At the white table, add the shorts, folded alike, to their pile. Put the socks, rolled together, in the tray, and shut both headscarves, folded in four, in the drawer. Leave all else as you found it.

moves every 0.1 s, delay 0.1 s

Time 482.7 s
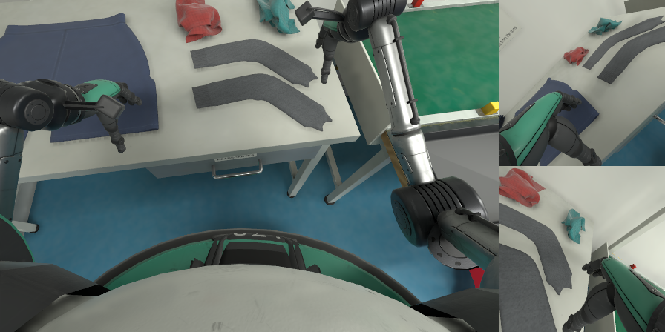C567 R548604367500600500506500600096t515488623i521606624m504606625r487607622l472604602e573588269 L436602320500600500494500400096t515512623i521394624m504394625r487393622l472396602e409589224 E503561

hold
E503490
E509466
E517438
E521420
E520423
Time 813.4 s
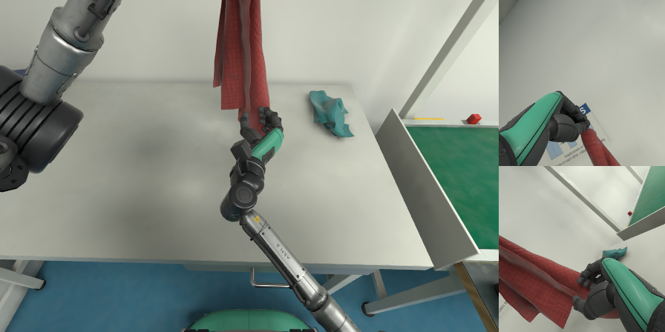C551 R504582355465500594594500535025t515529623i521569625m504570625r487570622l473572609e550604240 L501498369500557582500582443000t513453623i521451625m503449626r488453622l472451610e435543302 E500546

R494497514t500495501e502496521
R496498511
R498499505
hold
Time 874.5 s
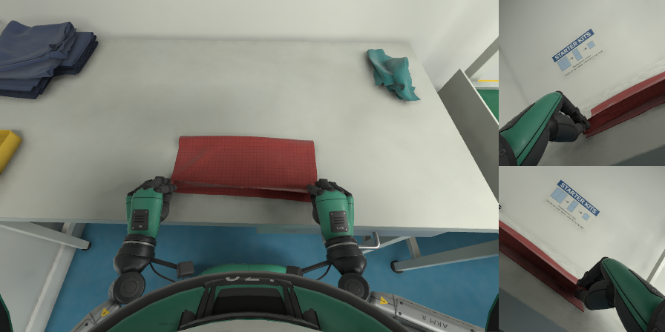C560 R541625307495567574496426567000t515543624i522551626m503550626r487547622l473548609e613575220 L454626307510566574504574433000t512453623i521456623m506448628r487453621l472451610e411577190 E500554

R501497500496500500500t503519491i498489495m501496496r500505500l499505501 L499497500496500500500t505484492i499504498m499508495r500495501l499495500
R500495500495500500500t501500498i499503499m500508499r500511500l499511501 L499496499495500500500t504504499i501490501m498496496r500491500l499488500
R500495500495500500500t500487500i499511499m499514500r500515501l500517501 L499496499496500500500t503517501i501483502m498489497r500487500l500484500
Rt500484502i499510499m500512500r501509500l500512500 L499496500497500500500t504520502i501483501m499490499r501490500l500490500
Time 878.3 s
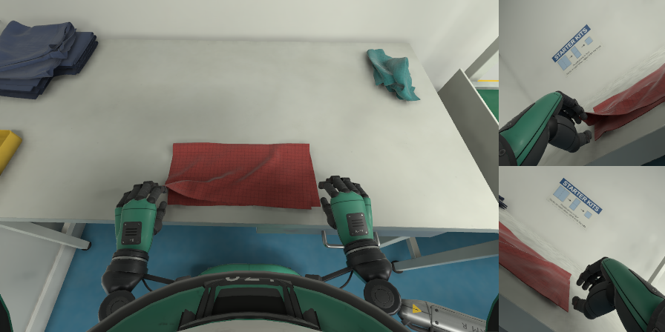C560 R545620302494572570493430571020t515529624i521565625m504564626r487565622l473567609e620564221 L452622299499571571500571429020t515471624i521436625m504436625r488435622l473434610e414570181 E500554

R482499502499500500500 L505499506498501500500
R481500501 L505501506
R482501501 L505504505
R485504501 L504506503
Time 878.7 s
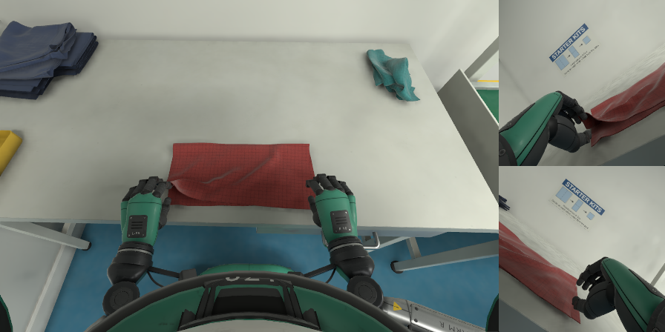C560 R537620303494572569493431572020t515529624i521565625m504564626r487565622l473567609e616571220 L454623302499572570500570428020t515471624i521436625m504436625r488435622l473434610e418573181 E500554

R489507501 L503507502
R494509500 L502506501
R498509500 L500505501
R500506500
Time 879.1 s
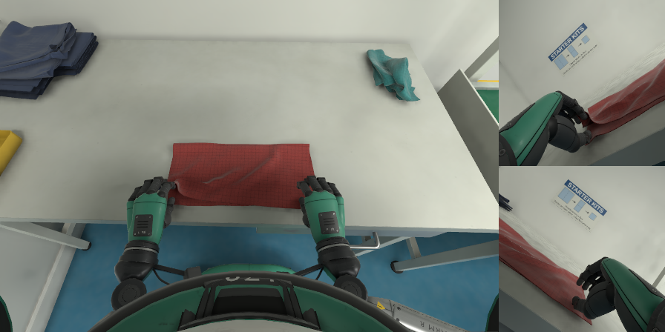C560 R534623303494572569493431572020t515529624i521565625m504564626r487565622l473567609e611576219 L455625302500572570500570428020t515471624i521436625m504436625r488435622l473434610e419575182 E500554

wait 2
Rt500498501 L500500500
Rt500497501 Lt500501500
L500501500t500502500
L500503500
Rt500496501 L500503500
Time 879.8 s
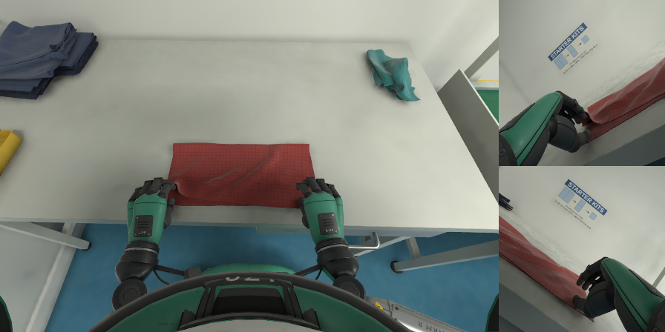C560 R534624303494572569493431572018t515531624i521565625m504564626r487565622l473567609e611576219 L455626302499572570500570428019t515470624i521436625m504436625r488435622l473434610e418575183 E500554

Lt500503501
R500501501t499495501 Li500499500r500502500l500501500
Lt500498500i500501500m500501500r500505500l500504500
Lt500494498i500504499m500502499l500505500
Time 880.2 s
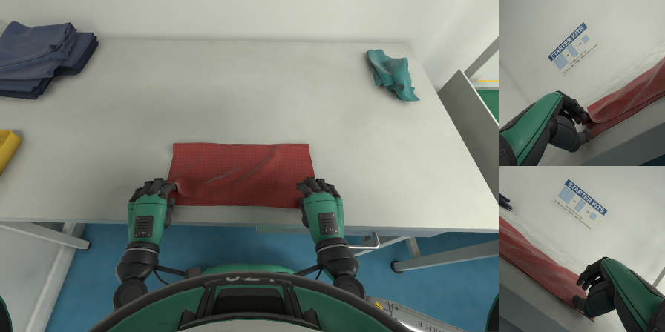C560 R534624304494572569493431572018t515531624i521565625m504564626r487565622l473567609e611576219 L455626302499572570500570428017t515468624i521435625m504436625r488436622l473434610e418575183 E500554

Rt499494502
R502501501 Lt500498500i500502500r500502500
R505501501 Lt500502501i500499500
R507501502t499493501 Lt499508502i500497501m500498501r500495500l500494500
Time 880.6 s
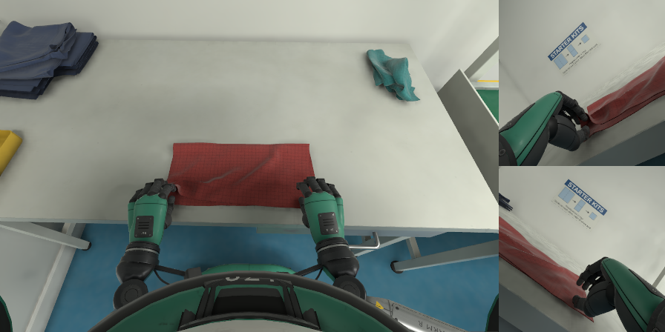C560 R534624304494572569493431572018t515531625i521565625m504564626r487565622l473567609e611576219 L455627302499572569500569428010t515463622i521439624m504437624r488441622l473439610e418575183 E500554

R509501502
R510501502t499492501
R510501502500500500500t498493501 Lt500505501
R509502502 L500501500t500506501
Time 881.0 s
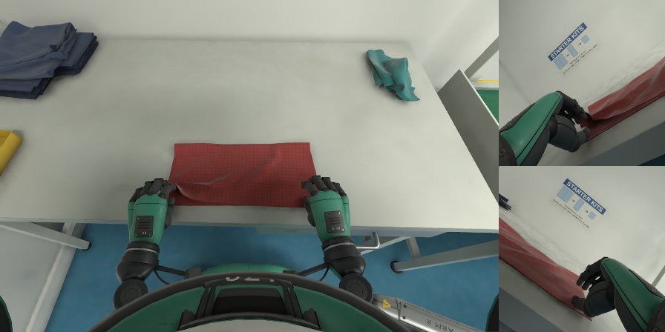C560 R537624304494572569493431572019t517530625i521565625m504564626r487565622l473567609e613574219 L455626302499572570500570428016t515467623i521436625m504436625r487435622l472433610e418575183 E500554

R507502501 Lt499507502
Rt496493500
Lt499508502
hold
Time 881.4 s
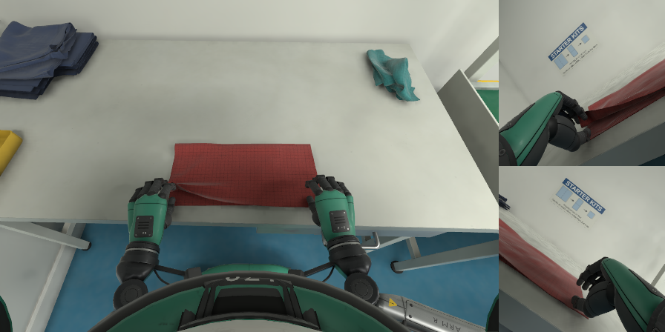C560 R539624305493572569493430572020t517530624i521565625m504564626r487565622l473567609e615572220 L455626302499572570500570428016t516467624i521436625m504436625r487435622l472433610e418575183 E500554

Rt496493501 Lt498509502
Rt496493501 Lt498510502
Rt495493501 L500500500
L500498499t498511502
L499496498
L498495495501499500500t498510501
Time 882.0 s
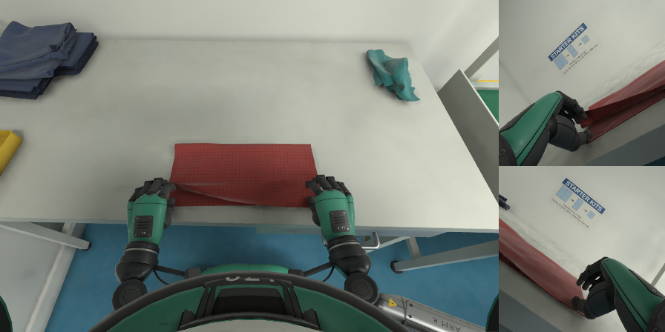C560 R539624305493572569493430572020t515529624i521565625m504564626r487565622l473567609e615572220 L455625302500572570500570428020t516471625i521436625m504436625r487435622l472433610e418575183 E500554

L497496492
L497499489502500500500t498504500
L496500488t498502500
L495501488502500500500t499500499i500499500
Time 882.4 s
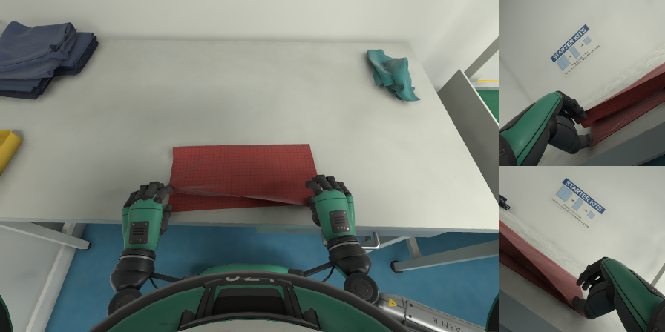C560 R539624305493572569493430572020t514529624i521565625m504564626r487565622l473567609e615572220 L454624299499571571500571429026t515477625i521436625m504436625r487435622l472433610e416572182 E500554

L493500491t499499499
L490500495501500500500t499498499
Rt497493502 L487499499t499497500
L485499500t501496500
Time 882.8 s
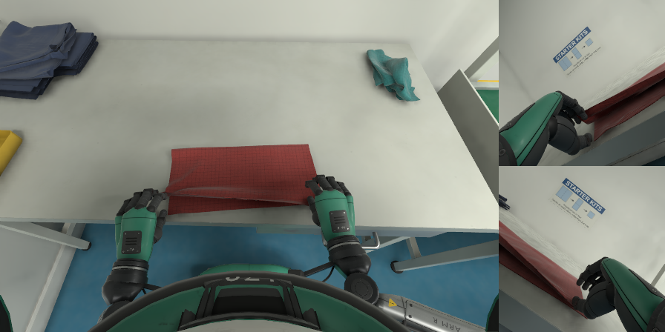C560 R539624304493572569493430572020t515529624i521565625m504564626r487565622l473567609e615572220 L451624295500569572500572431024t514475624i521436625m504435625r487435622l472433610e411568182 E500554

L485499500t501496500e494493499
Rt496493501 L485499500
L486499500
L489499500i499499501
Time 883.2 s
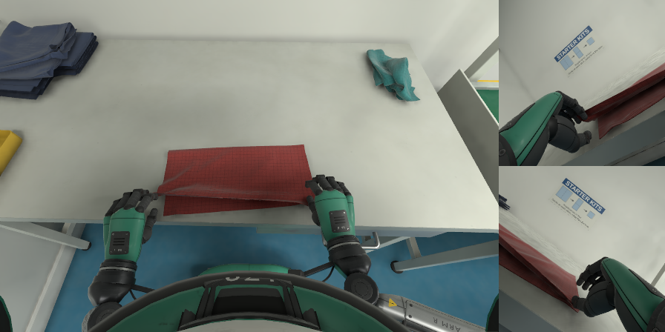C560 R539624304493572569493430572019t516530625i521565625m504564626r487565622l473567609e615572220 L446624295500570572500572430021t514471624i521436625m504435625r487435622l472433610e407566182 E500554

Rt495493500 L492499500m501501500
Rt494492500
Li500501500m500501500
Li500501499
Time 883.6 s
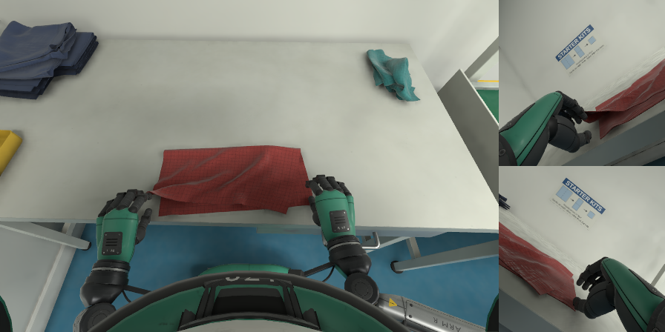C560 R539624304494572569493430572021t512528624i521565625m504564626r487565622l473567609e615572220 L443624295500569572500572431020t514471624i521435626m505436625r487435622l472433610e405564183 E500554

Rt499494501 L500500501
Rt500494501 Lm500499500
R500500500 L500500500
Rt501495501
hold
Rt502496501
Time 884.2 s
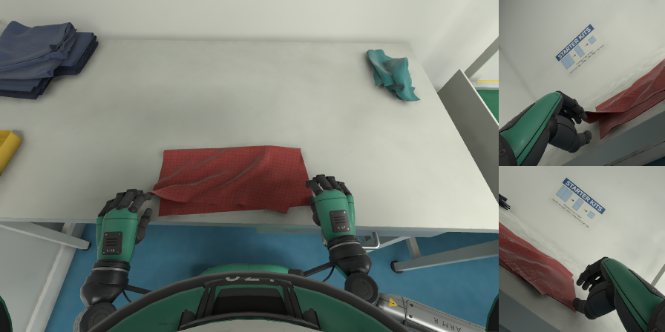C560 R539623305494572569493431572022t513528624i521565625m504564626r487565622l473567609e615572220 L443624295499569572501572431020t514471624i521436625m504435625r487435622l472433610e405564182 E500554

hold
Rt502497501
R500497500t502497501 L502499501
R499493499t502497500 L503499501
R494491498500500501500t502498500 L506499501
R488492498t500503499 L508499501
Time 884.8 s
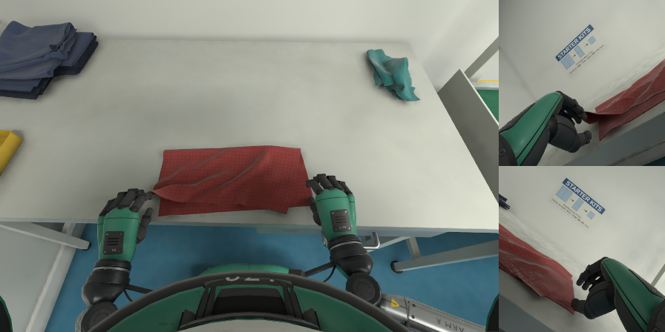C560 R539622304494572569493431572024t515525625i521565625m504564626r487565622l473567609e615571220 L444624295499570572501572431020t514471624i521436625m504435625r487435622l472433610e406564182 E500554

R482495498 L509498502
R480497498t499504499 L509498502
R478499498t500502500 L509499502
R478500497 L510501502
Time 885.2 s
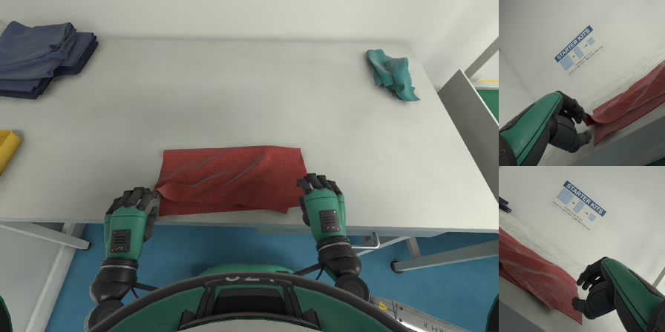C560 R532620303493572569494431572021t515529624i521565625m504564626r487565622l473567609e612576218 L447623296499569572501572431020t514471624i521436625m504435625r487435622l472433610e408566182 E500554

R478500497 L510501502
R479500498 L509502502
R481503498 L506504501
R485506499 L503507500
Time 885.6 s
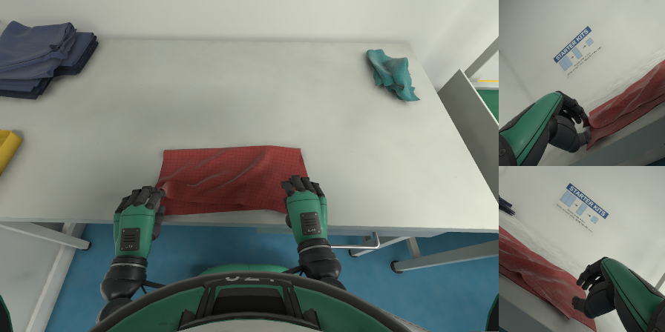C560 R523620302493572569494431572020t515529624i521565625m504564626r487565622l473567609e605582217 L451624297499569572501572431020t514471624i521436625m504435625r487435622l472433610e411569182 E500554

R491510499 L501507500
R496510500 L500506500
R499508499 L500504500
R500503500
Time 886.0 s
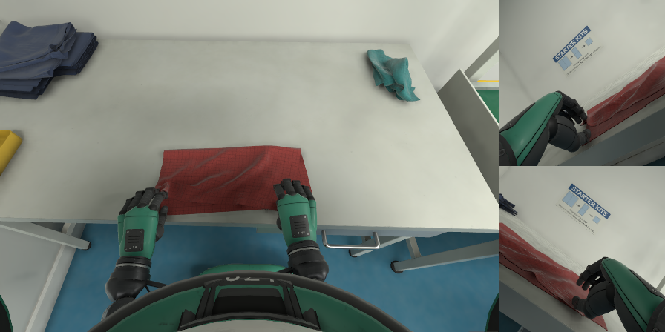C560 R520624302493572569494430572019t515530624i521565625m504564626r487565622l473567609e601586216 L451626297499569572501572431017t515468624i521436625m504435625r487435622l472433610e411570183 E500554

Lt500504501
Lt501505501
Rt500496501 Lt501506501
Lt501507501
R502502501 L500502501t501507502
Rt500495501 L500503500t501508502
L500503500
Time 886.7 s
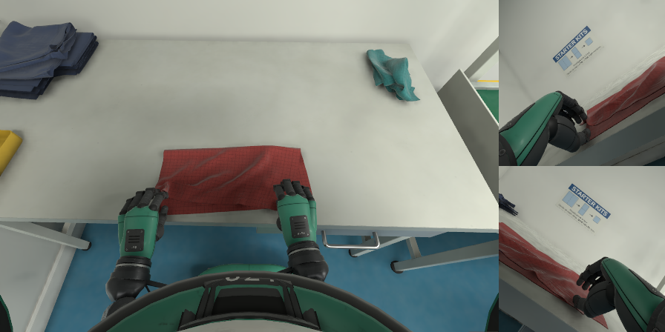C560 R520624302493572569494431572017t516532624i521565625m504564626r487565622l473567609e600586216 L451626297499569572501572431017t515467624i521436625m504435625r487435622l472433610e411570183 E500554

Rt499494501 Lt500509502
Rt499493501 Lt500511502
hold
R501502501t499492501 Lt500512502
R503502502 Lt500513502
R506502502t498491501
R509502503t498491502 Lt500514502
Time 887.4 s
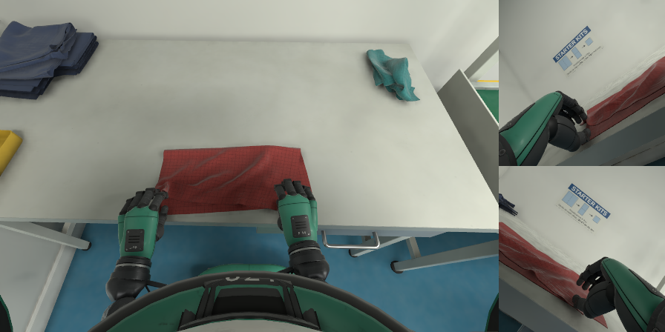C560 R521624303493572569494431572018t516531624i521565625m504564626r487565622l473567609e601585217 L451626297499569572501572431017t515467624i521436625m504435625r487435622l472433610e411570183 E500554

R512502504t497491502
R514502504 Lt500515502
R515502504t495491501
R516502504t495490501 Lt499516502
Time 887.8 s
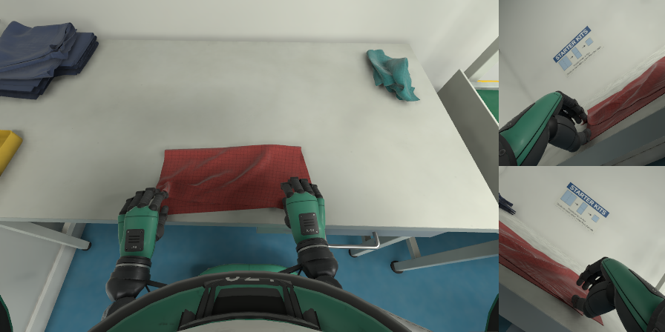C560 R525624304493572569494430572018t517531624i521565625m504564626r487565622l473567609e604583217 L451626297499569572501572431018t516468624i521436625m504435625r487435622l472433610e411570183 E500554

R516502505
R515503505t494490501 Lt499516503
R515503505
R515503504t494490502 Lt499517502
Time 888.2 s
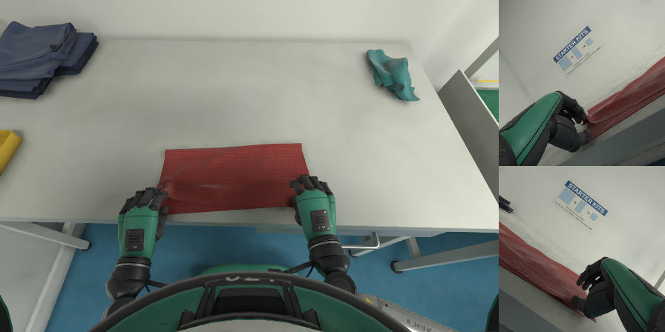C560 R530624305493572569494430572019t517530624i521565625m504564626r487565622l473567609e608580218 L451626297499569572501572431018t516469624i521436625m504435625r487435622l472433610e411570183 E500554

R515503504t494490502
R513503504t494490502 Lt498518502
R511503504t493489501e507493506
R508503503
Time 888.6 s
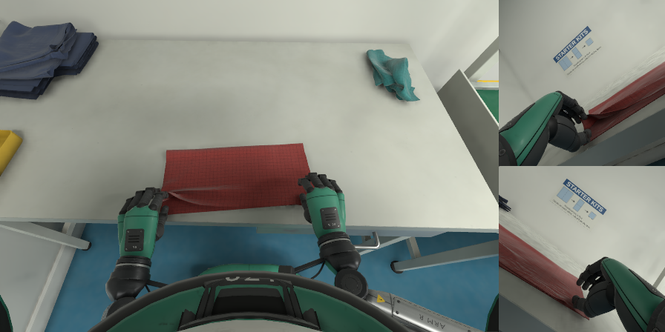C560 R535624306493572569494430572019t516530625i521565625m504564626r487565622l473567609e611576219 L451626297499569572501572431019t516469624i521436625m504435625r487435622l472433610e411570183 E500554

Lt498518502
R502503501 Lt497518502
Lt497519502
hold
Rt494489501 L500504500
Rt494488501 L499502499
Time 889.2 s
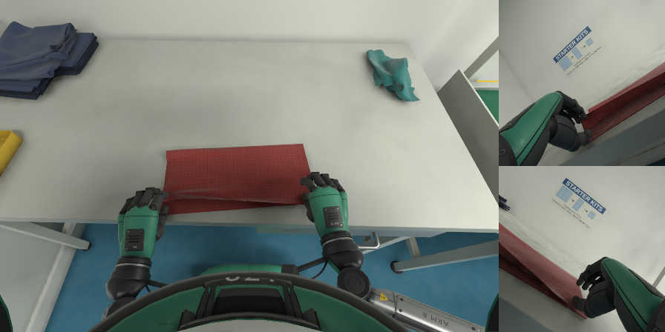C560 R536624307493572569494430572019t515530624i521565625m504564626r487565622l473567609e613575220 L452626297499569572501572431019t516470624i521436625m504435625r487435622l472433610e411570183 E500554

L499500499500500500500
L499497498501500500500t497518501
L499496497t496517501
L498498493502500501500t496514500i501500500
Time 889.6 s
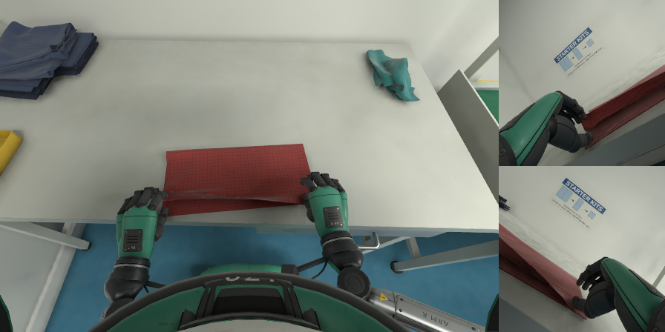C560 R536624307493572569494430572020t515530624i521565625m504564626r487565622l473567609e613575220 L452624297500568573501573432026t516476626i521436625m504435625r487435622l472433610e411570183 E500554

L498501491503500501500t496510500
L498503491t495506500
Rt493488501 L498502494502500500500t495504500
Lt494503500
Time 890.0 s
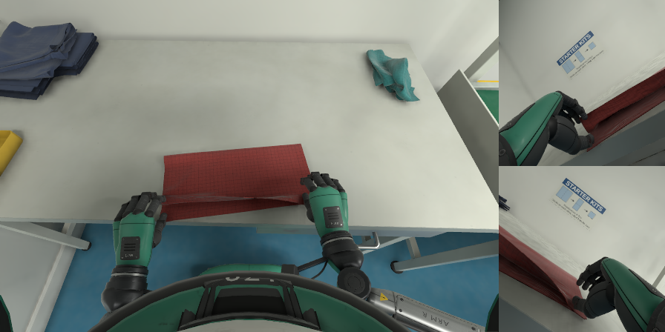C560 R536624307493572569494430572020t515530624i521565625m504564626r487565622l473567609e613575220 L451624294500566575501575434028t516479625i522436625m504435625r487435622l472433610e408568183 E500554

L499502499500500501500t494502500i499499501
Rt494488501 Lt495500500
Lt496499500
Lt497499500m500501500
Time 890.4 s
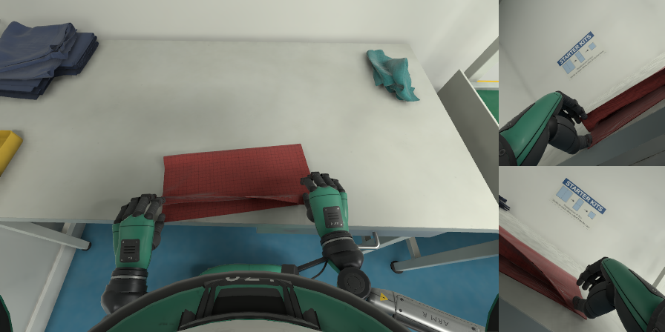C560 R536624307493572569494430572020t514530624i521565625m504564626r487565622l473567609e613575220 L451624293499566575501575434026t513477625i521435626m504435625r487435622l472433610e408567183 E500554

Lt499498500
Lt506494499i500497500m499500500
Rt495488501 Lt525485498i501479501m500488503r500496501
Lt546469488i503451493m500460504r498478503l497492500
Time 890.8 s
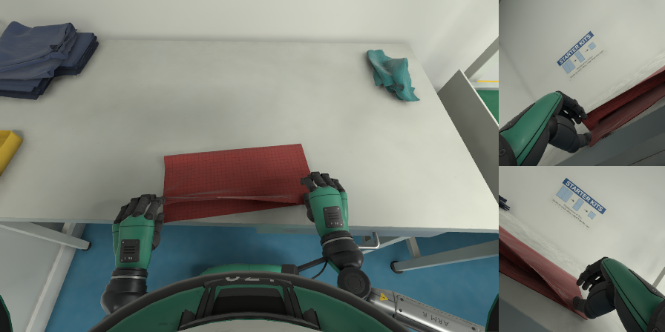C560 R536624307493572569494430572020t514529624i521565625m504564626r487565622l473567609e613575220 L451624293499566575500575434023t515472625i521434626m504435626r487435622l472433610e408567183 E500554

Rt496488501 Lt548454472i504438481m500432491r497449497l492473496
Lt528445459i504445472m501428474r496437484l489456485
Lt501451460i502469479r497448476l490459481
Rt498488502 Lt488467473i501487488l496475484
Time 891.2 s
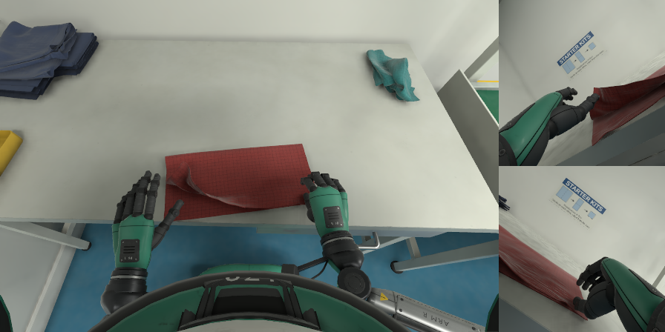C560 R536624307493572569494430572020t513529624i521565625m504564626r487565622l473567609e613575220 L451624293499566575500575434042t570419592i526365606m504358613r484377615l463398602e408567183 E500554

Lt492488490i499501501m500499499r500492493
Rt499489502 Lt496504504i494519516m499522516r500504503
Lt495521513i491552528m499569520r502540518l501515509
Rt499489501 Lt484534513i492578522m501597487r505584501l509556511
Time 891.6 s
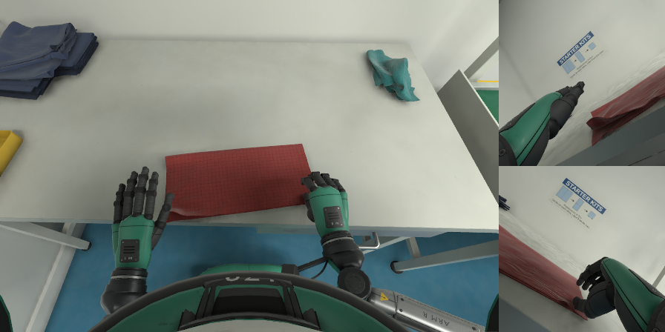C560 R537624307493572569494430571020t513529624i521565625m504564626r487565622l473567609e613575220 L451624293499566575500575434020t558401579i523370610m504363616r483364606l461382590e408567183 E500554

Rt500489501 Lt471543503i497572508m503580458r507588465l515576484
Lt470539495i500543498m503538456r505554449l513558462
Rt500489502 Lt480523494r502516462l510524463
Lt491511496i500503499m500502493
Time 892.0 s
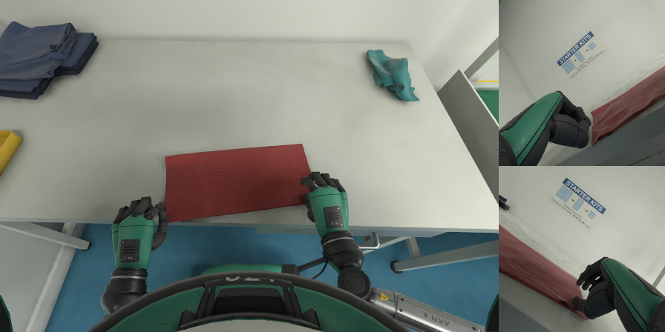C560 R537624307493572569494430572020t514529624i521565625m504564626r487565622l473567609e613575220 L451624293499566575500575434000t529449585i517449626m506456582r490459575l476460572e408567183 E500554

Rt501489502 Li501503499m500501494r500501495l501500494
L500498502499500500500t498502499m500500495l500500496
L499494506498500500500t499501498i500501500e506499494
L498488512495500500500t499500498e511500492
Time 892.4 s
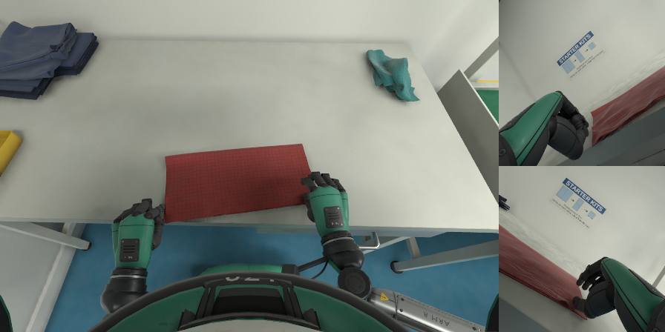C560 R537624307493572569494430572020t514529624i521565625m504564626r487565622l473567609e613575220 L451624293499566575500575434000t523456583i518453624m506457575r490460566l477461561e408567183 E500554

Rt501489502 L497483518493500500500t499500498e518502489
L497483523491501500500t498500499e527507489
L498490525491503500500t499500499e530514494
Rt502489501 L500496527492505500500e514519508
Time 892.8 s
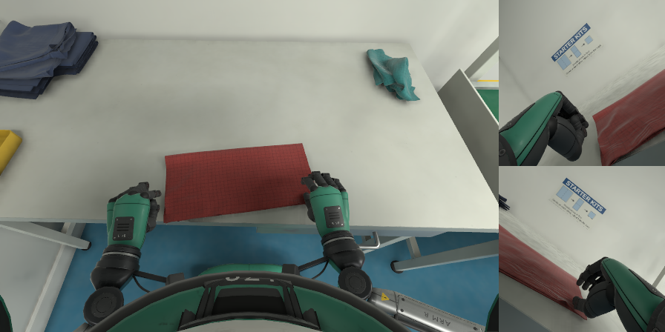C560 R537624307493572569494430572020t514529625i521565625m504564626r487565622l473567609e613575220 L450618300500573568500568427000t521456581i517452625m506457574r490460566l477461560e415568179 E500554

L501499529492506501500e477518529
L501499532491506501500e449513547
L501501532489507501500
Rt501489502 L501502532489507500500
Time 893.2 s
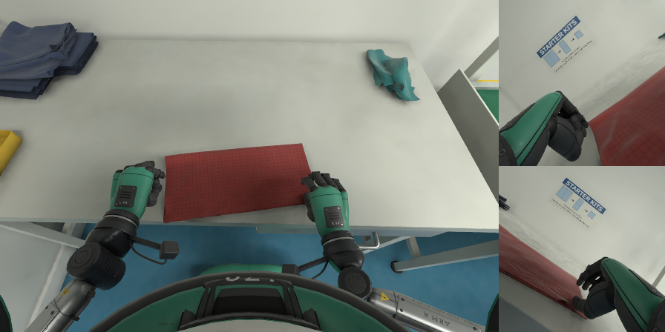C560 R537624307493572569494430571020t515530624i521565625m504564626r487565622l473567609e613575220 L450618312504580559493560420000t521456580i517452625m506457574r490460566l477461560e410575189 E500554

L502502531489506501500
L501504529490505501500
Rt501490502 L501513519
L500523509497502500500
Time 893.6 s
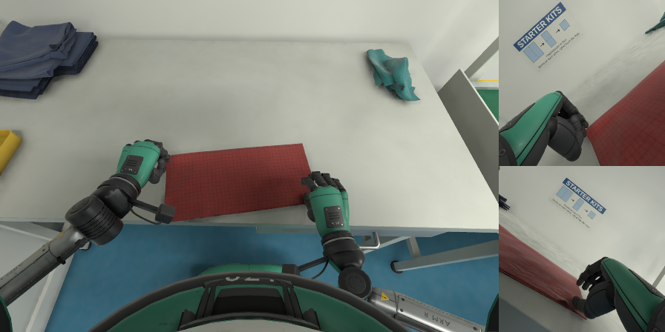C560 R537624307493572569494430572020t515529624i521565625m504564626r487565622l473567609e613575220 L451619324507588548485548414000t521456580i517452625m506457574r490460566l477461560e392574213 E500554

L501525501
L501518501
L501510500
hold
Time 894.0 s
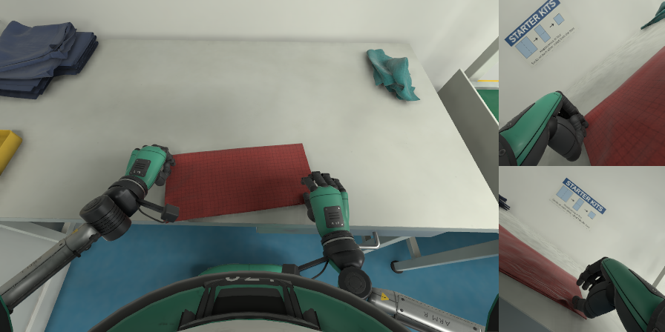C560 R537624307493572569494430572019t515530624i521565625m504564626r487565622l473567609e613575220 L451628325508588546485547413000t521456580i517452625m506457574r490460566l477461560e394578215 E500554

hold
hold
R503503500 L504500501
R506503500500501500500 L507500503
R511503499 L512500505500501500500
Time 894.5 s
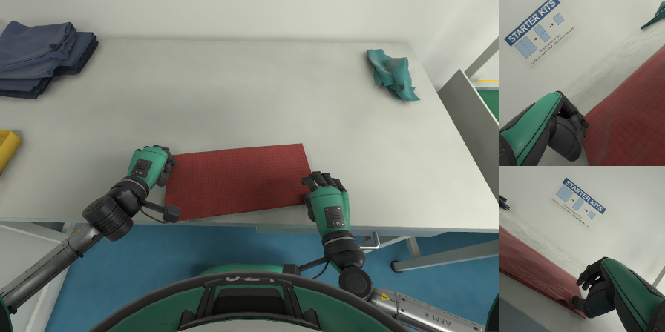C560 R537624307493572569494430572019t517530624i521565625m504564626r487565622l473567609e613575220 L452628325508588546485547413000t521456580i517452625m506457574r490460566l477461560e395578215 E500554

R514503499500502499500t498489501 L515500506500502500500e502505512
R516503499500502499500t496489501 L518500506500503500500e503506513
R517503499500503500500 L517500506
R517503499t495489501 L517501506500502500500
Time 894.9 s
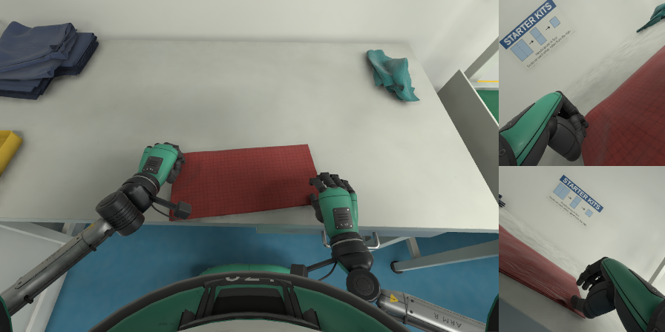C560 R542624306495571570495430571020t518530624i521565625m504564626r487565622l473567609e615572220 L458628327509588546482547414000t521456580i517452625m506457574r490460566l477461560e396581219 E500554

R516502499499502500500t495489502 L517500506500502500500
R516502500499502499500t495489502 L517499506500503500500
R517503500500503499500t495490502 L518499506
R517503499 L517500506500502500500
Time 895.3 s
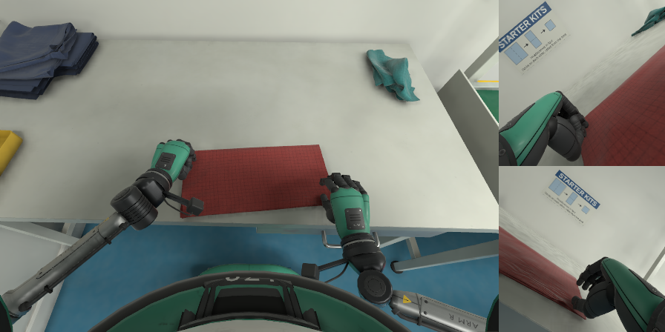C560 R548624306497572570498430572020t516529625i521565625m504564626r487565622l473567609e618568221 L464628330510588546480547414000t521456580i517452625m506457574r490460566l477461560e399585222 E500554

R517503499500502500500 L517500506500502500500
R517503499499502500500t496490501 L517500506500503500500
R516503499499503499500t496490501 L517500506
R513503499 L514500505500502499500
